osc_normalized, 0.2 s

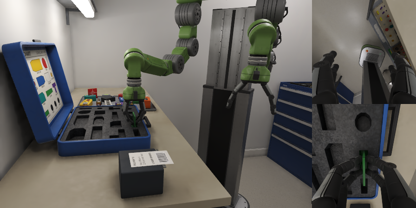R 521 -195 920, 0 0 -100, -75 66 0, 3, tips 18 -9 146, 18 10 146, -18 9 147, -18 -10 147. L 369 230 1026, 0 0 -100, 19 -98 0, 126, tips 18 74 147, 18 -74 147, -18 -74 147, -18 74 147. Base. Camera 1179 376 1225, -79 -55 -26, -58 82 3

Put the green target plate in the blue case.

[0.004, -0.005, 0.015, 0.000, 0.000, 0.000, 0.89, 0.000, -0.021, 0.003, 0.000, 0.013, 0.002, 0.000, 0.013, 0.002, 0.000, -0.014, 0.002, 0.000, 0.000, 0.000, 0.000, 0.000, 0.000, -1.00, 0.000, 0.000, 0.000, 0.000, 0.000, 0.000, 0.000, 0.000, 0.000, 0.000, 0.000, 0.000, 0.000, 0.000, 0.000]
